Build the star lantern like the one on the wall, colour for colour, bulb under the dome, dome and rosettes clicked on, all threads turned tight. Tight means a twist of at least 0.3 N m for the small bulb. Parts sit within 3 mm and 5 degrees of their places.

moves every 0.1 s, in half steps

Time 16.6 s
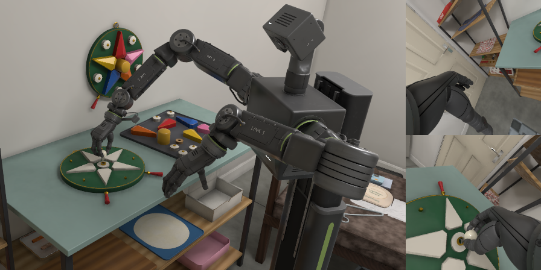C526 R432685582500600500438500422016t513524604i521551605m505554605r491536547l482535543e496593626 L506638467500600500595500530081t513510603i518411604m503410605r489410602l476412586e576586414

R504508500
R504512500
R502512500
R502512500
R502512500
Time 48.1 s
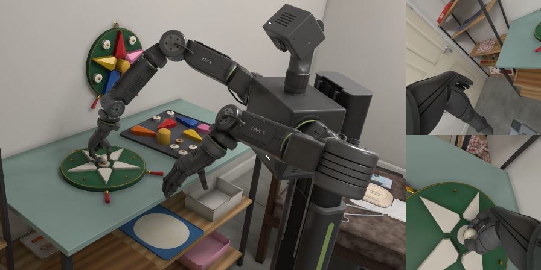C526 R432691584534594505407535486018t513524604i520555605m505555605r492534550l483533545e488589608 L506639467500600500595500530081t513510603i518411604m503410605r489410602l476412586e576586414

R501496508500626500500r500500498l500500498e496494481
R503498508500626500500e495504489
R503498508502626500500e495512493
R505496509502626500500r500501499l500501499e494520501
R507496507500624500500e495530514
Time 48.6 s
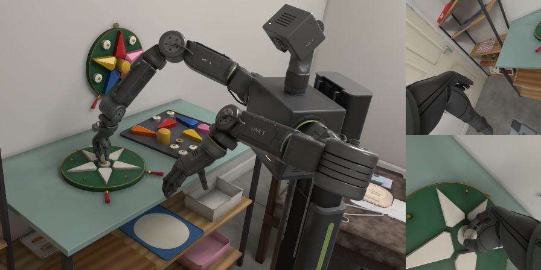C526 R432691584524594475436535568018t514524604i520554605m505555605r492534548l482534543e487590606 L506638467500600500595500530081t513510603i518411604m503410605r489410602l476412586e576586414

R507496507500608500500e492536515
R508496505500588500500
R506496505502554500500r499501499l500501500
R504496502500526500500
hold
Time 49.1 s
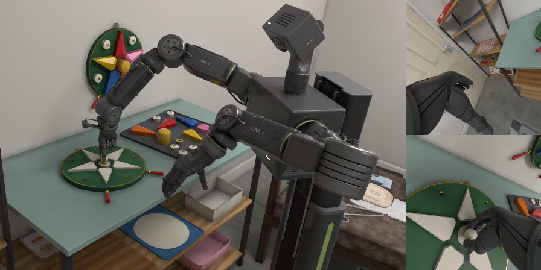C526 R432691585509594467476534591018t513524604i520554605m505554605r491535547l482535543e486594607 L506639467500600500595500530081t513510603i518411604m503410605r489410602l476412586e576586414

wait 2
Rt500509498i499496499m500496499
Rt500501500i500500501m500499500
Rt500499500i500501500m500501500
R504498500500494500500t500499500i500501500m500502500
R502498500500474502500t500498499i500502499m500502499
R500498500500446502500t500498499i500503499m500503499
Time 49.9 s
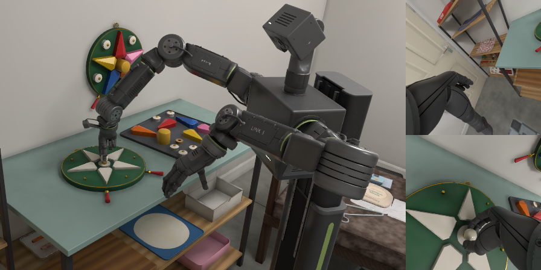C526 R432691585512594468468535588023t513521604i520557605m505557605r491535547l482535543e486594607 L506638467500600500595500530081t513510603i518411604m503410605r489410602l476412586e576586414

R498498498500414500500t500494500i500506500m500505500r500500502l500499502
R496498496500392500500t500495500r500499503
R496498496500380500500t499497500m500503500r501498504l501498505
R498498496500374502500r500499505l500499503
R501498494500372502500l500500503e512520539
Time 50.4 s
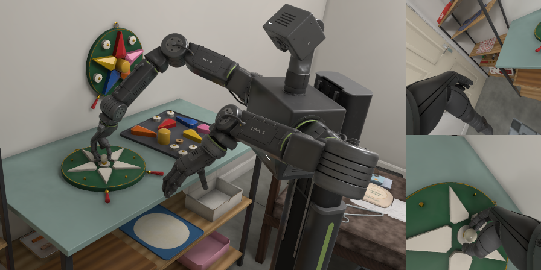C526 R432691584532594488412535534033t513516604i520562606m505562605r492534553l482533547e489595615 L506638467500600500595500530081t513510603i518411604m503410605r489410602l476412586e576586414

R501498494500372502500r500501503l500500501e507514525
R501498494500374500500r500500502l500500501e505506511
R503498494500374500500l500500501e496504496
R505498494500372500500e492500483
R507498495498374502500l501500501e489496473
